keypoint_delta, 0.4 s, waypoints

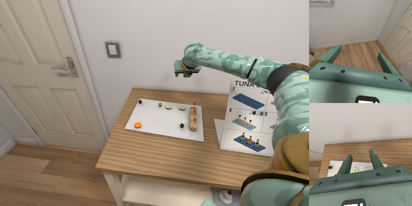R 147 337 679, -2 73 69, 100 -1 3, 51. L -589 215 -266, -81 43 40, 49 12 86, 110. Base. Head -38 38. Camera 539, 0 61 79, 100 0 0

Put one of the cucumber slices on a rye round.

R469646454444496467432495518 L500500500 B500500500
